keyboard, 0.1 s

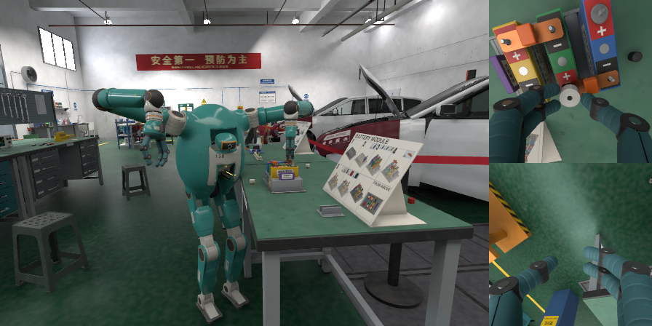R -327 172 941, 3 95 -32, 43 28 86, 31, tips 0 -25 146, 12 24 147, -12 24 147. L 226 228 1326, 0 100 0, 24 0 97, 25, tips 0 22 145, 12 -21 146, -12 -20 146. Base. Camera 378, 0 19 98, 100 3 0

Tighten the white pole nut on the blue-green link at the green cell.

R> x1 L> q3 z2 thumb 0 1 0
